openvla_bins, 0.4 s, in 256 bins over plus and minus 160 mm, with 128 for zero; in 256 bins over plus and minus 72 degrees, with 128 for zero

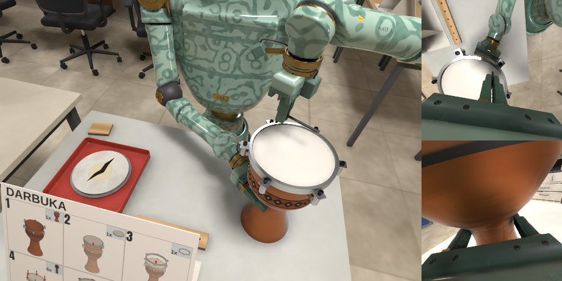R 171 153 700, 59 67 -45, -80 41 -44, 82. L 161 -56 584, -5 68 73, 66 -53 53, 4. Base. Camera 732, 5 -69 -72

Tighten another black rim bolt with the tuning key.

128 128 128 128 128 128 166 138 154 104 132 75 72 0 128 128 128
